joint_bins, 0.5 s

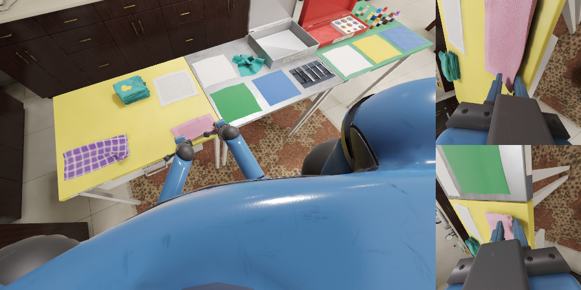R joints -8 -9 103 -1 -53 92, 508 -154 847, 66 8 -74, -74 -9 -67, 22. L joints -34 -5 99 -29 -64 -44, 483 53 847, 66 8 -74, -74 -9 -67, 27. Torso joints 718. Base. Camera 63 -19 1625, 40 -13 -91, -31 -95 0

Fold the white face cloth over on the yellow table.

136 135 164 135 68 119 90 125 138 161 143 75 106 90 128 128 128 128
